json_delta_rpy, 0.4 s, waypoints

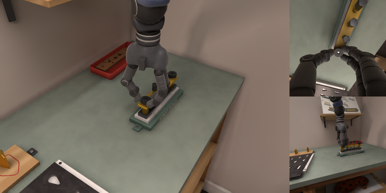R 725 -181 957, 0 0 -100, -81 -59 0, 19, tips 0 -22 177, 15 20 178, -15 20 178. Base. Camera 297 172 1403, 60 -50 -62, -61 -79 4

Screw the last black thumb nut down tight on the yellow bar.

{"arm": {"position": {"x": 0.8, "y": -1.2, "z": -1.3}, "rotation": {"roll": 0.0, "pitch": 0.1, "yaw": -38.6}, "grip": 0.01, "thumb": {"thumb_x": 0.0, "thumb_y": 24.0, "thumb_z": -11.9}, "index": {"index_x": 0.0, "index_y": -18.0, "index_z": -8.0}, "middle": {"middle_x": 0.0, "middle_y": -18.9, "middle_z": -7.8}}}
